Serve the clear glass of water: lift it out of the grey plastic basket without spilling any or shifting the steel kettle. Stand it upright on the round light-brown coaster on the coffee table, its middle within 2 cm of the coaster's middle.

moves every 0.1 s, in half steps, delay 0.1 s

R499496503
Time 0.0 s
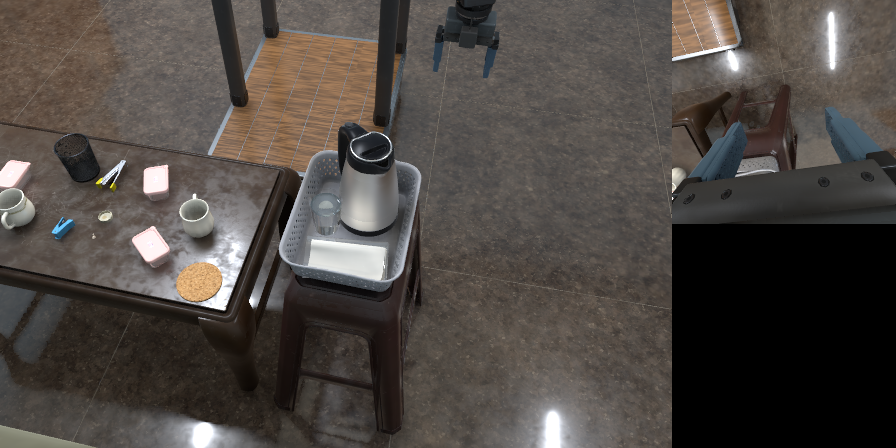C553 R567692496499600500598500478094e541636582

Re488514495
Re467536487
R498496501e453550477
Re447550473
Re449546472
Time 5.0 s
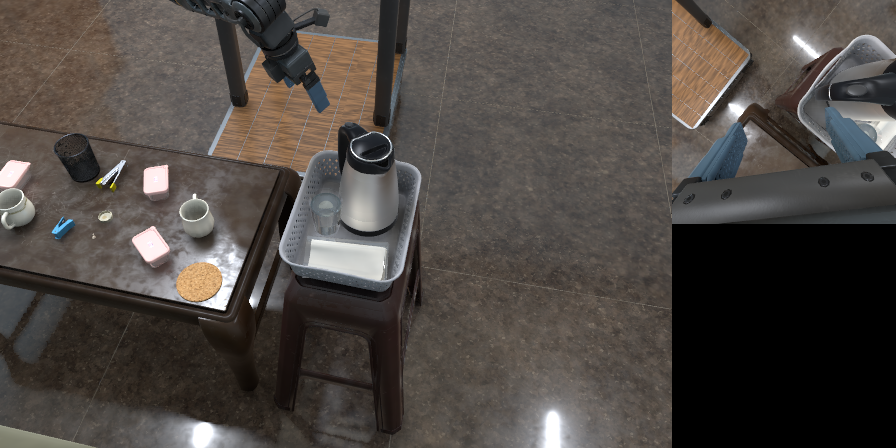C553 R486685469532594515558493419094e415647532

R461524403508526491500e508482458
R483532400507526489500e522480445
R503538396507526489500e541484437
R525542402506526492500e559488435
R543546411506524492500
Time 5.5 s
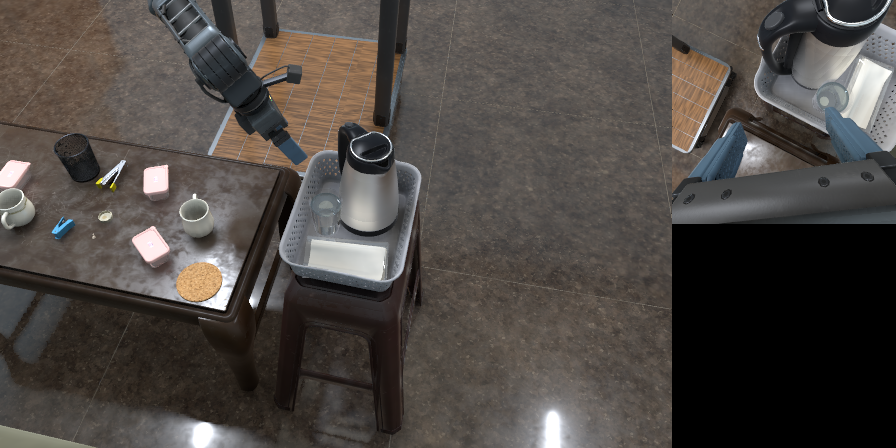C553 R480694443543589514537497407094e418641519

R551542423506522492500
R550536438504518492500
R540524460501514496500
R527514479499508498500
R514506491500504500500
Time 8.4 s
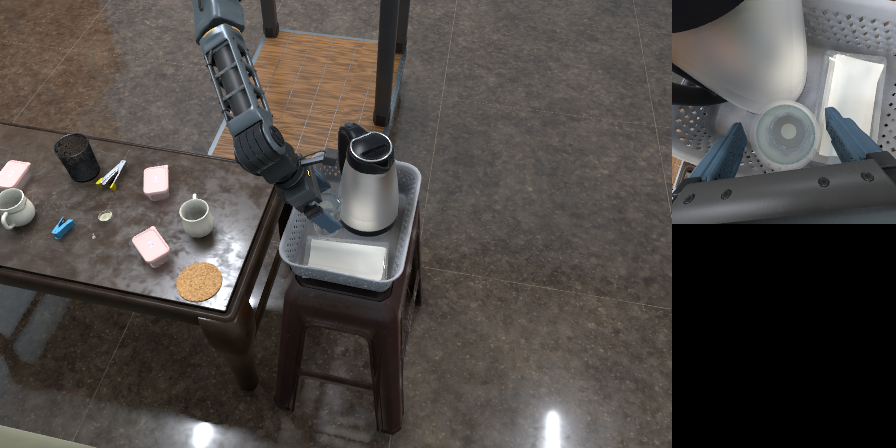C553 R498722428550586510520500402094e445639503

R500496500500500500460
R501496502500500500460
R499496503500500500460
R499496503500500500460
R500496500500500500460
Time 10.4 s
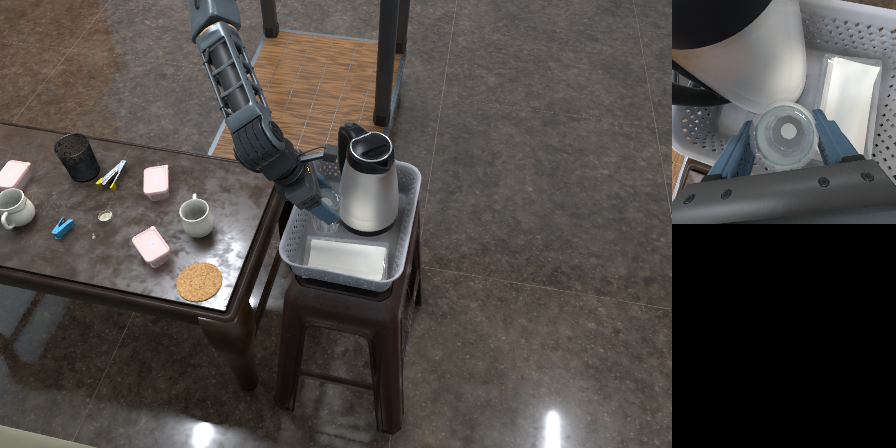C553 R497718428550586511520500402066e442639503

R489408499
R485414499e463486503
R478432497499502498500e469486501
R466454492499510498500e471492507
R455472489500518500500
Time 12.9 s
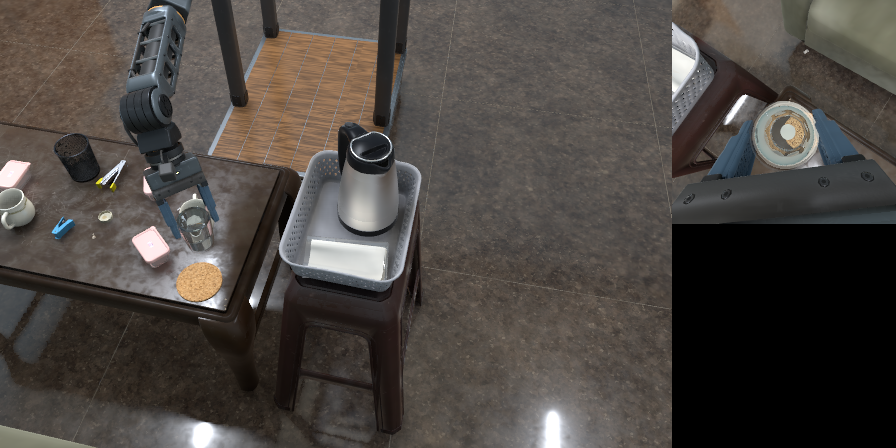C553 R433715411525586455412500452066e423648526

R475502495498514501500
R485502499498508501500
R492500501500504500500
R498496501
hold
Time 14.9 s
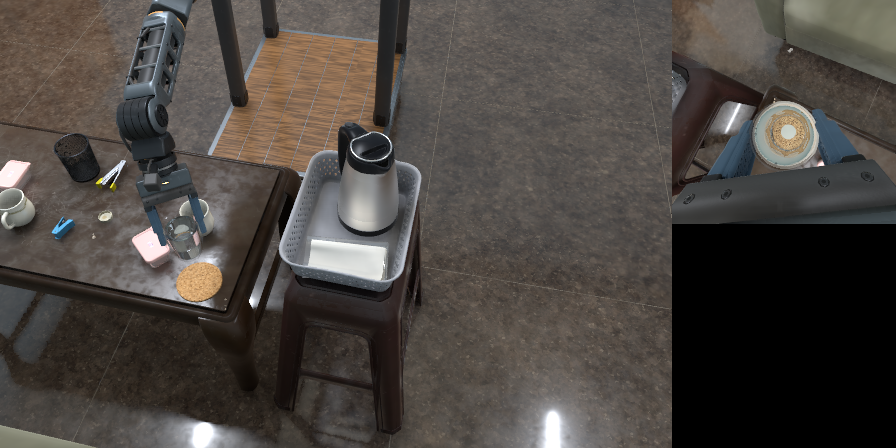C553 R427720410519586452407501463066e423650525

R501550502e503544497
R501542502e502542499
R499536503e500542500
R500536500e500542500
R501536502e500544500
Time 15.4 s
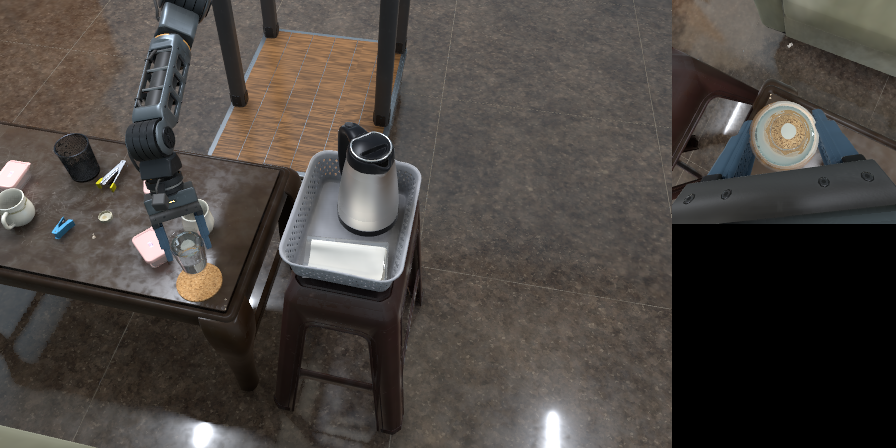C553 R427733409519586452407501463066e423662525

R501538502e500544500
R499536503e498544501
R501528502e496542501
R500512500e497532503
Re498514501
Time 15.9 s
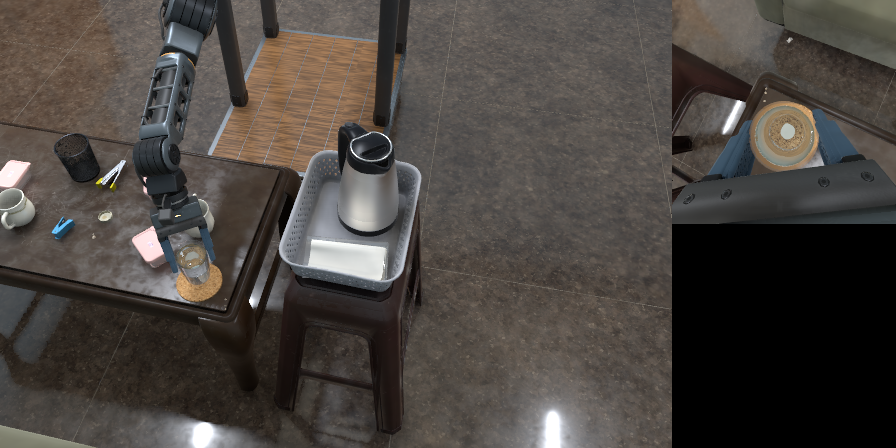C553 R427744410519586452407501463066e423673525

hold
hold
hold
R501496502
hold
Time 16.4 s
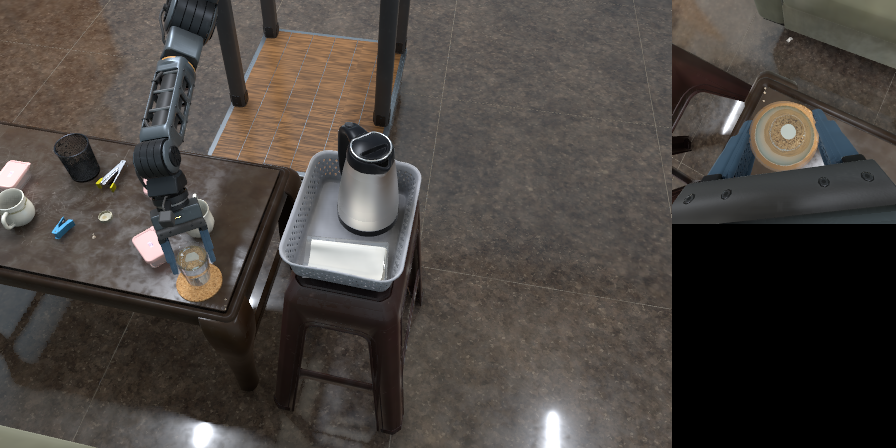C553 R427744409519586452407501463066e423675525

hold
R501498502
R499502503
R496506501
R496506501
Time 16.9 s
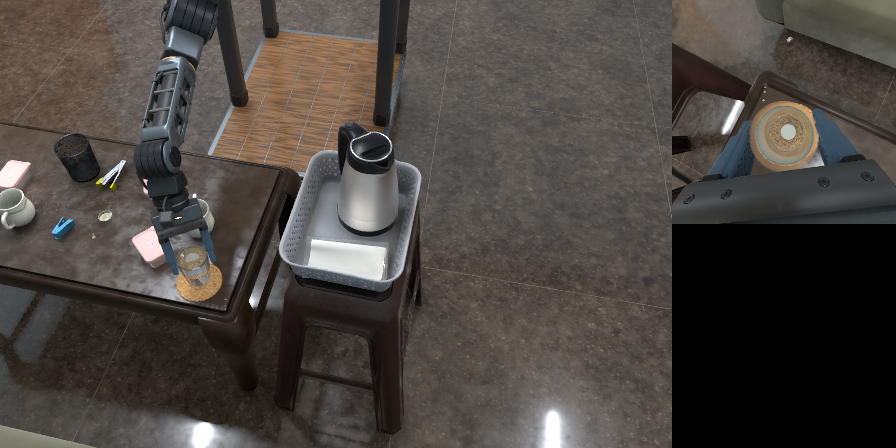C553 R427745410519586452407501463066e423675525

R498506501
R499504503
R499504503
R501494502
R501494502
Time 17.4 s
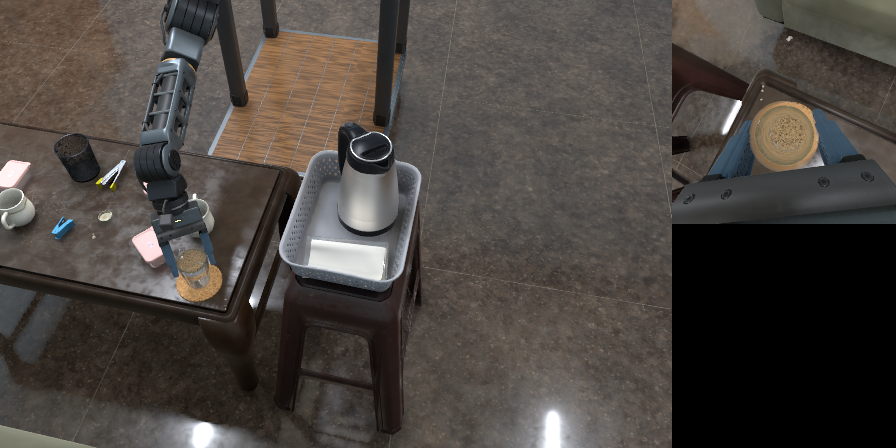C553 R427747409520585452407501463066e423675524

hold
hold
hold
hold
R498496501500500500528
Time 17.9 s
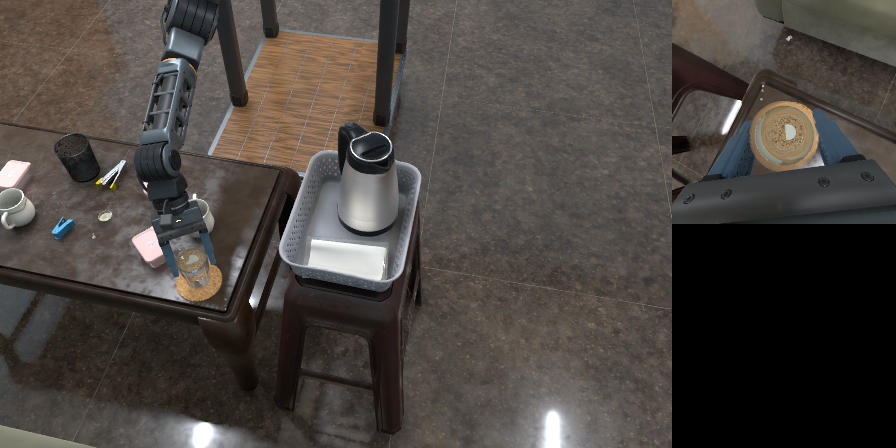C553 R427747409520586452407501463066e423675525

hold
hold
R501496502
hold
hold
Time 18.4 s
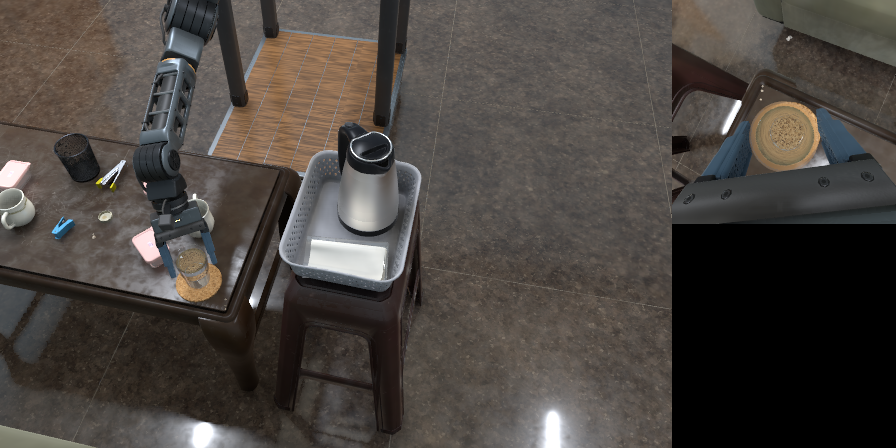C553 R426747409520586452407501463079e423675524

hold
hold
R501494502
R498484507
R496468514
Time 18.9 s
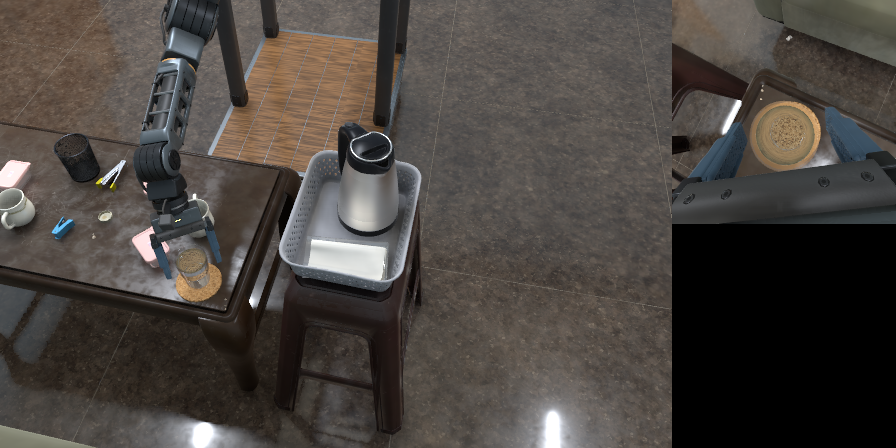C553 R427747410520586452407501463094e423675525

R494444521
R493426523
R489412526e481506533
R492410528e480502529
R491412526e481500521
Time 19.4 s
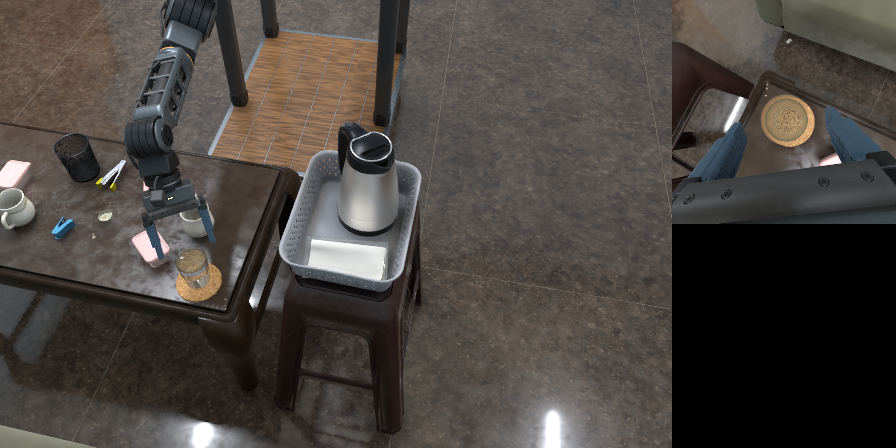C553 R425732414519585452407501463094e420678532

R495424518e485498513
R495444512e487496506
R498466507
R499484504
R501492502
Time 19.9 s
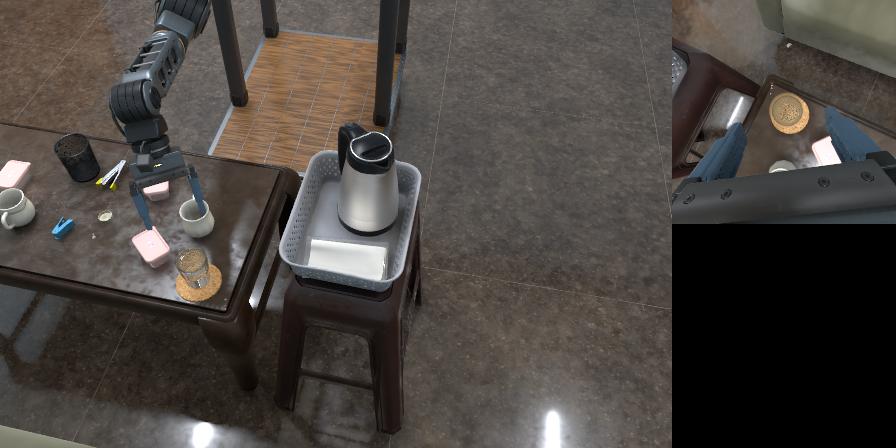C553 R423716419520586452407501463094e417678535

hold
hold
hold
hold
hold
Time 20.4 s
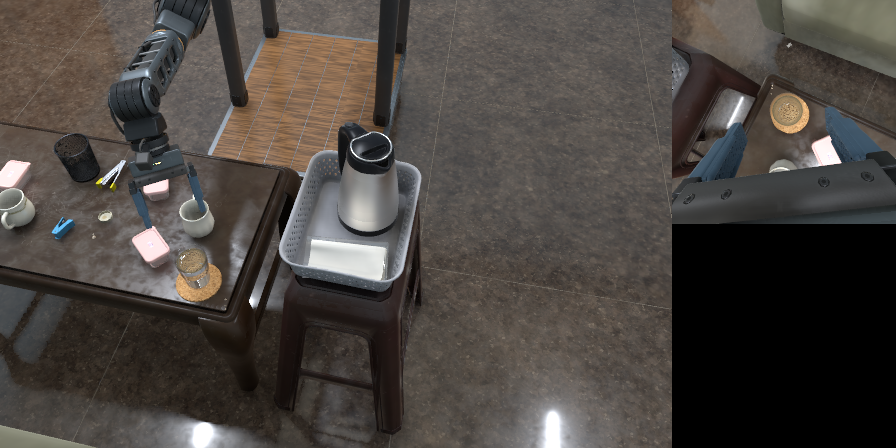C553 R423716419520586452407501463094e417677535

hold
hold
hold
hold
hold
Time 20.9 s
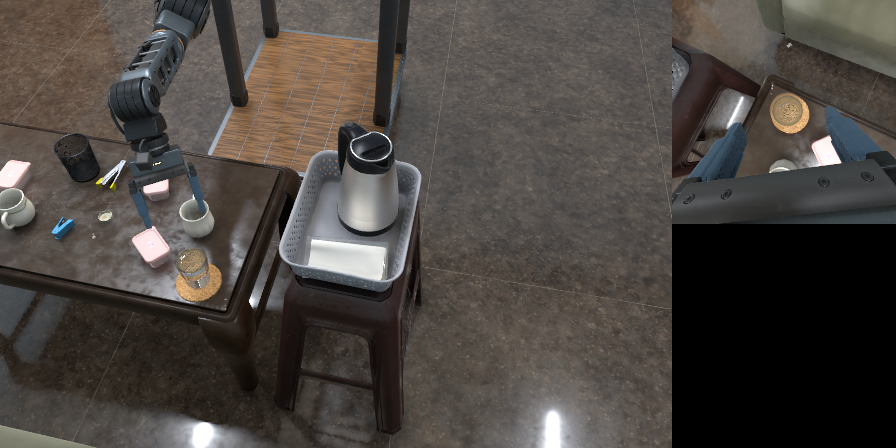C553 R423716419520586452407501463094e417677535

hold
hold
hold
hold
hold
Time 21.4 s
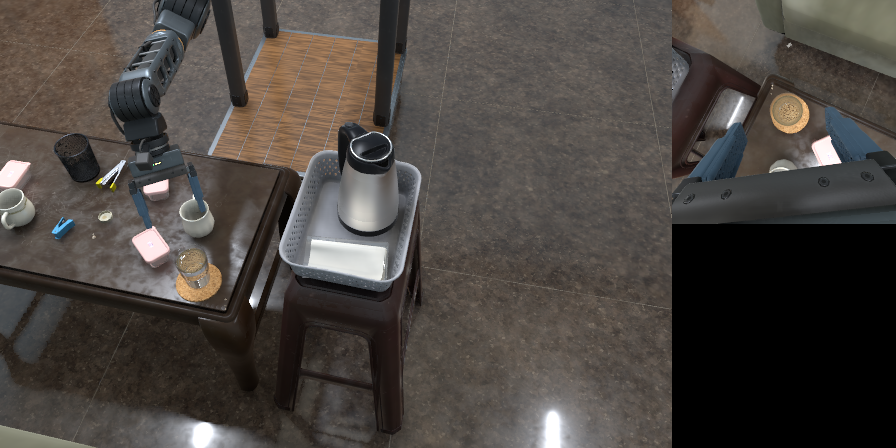C553 R423716419520586452407501463094e417677535

done
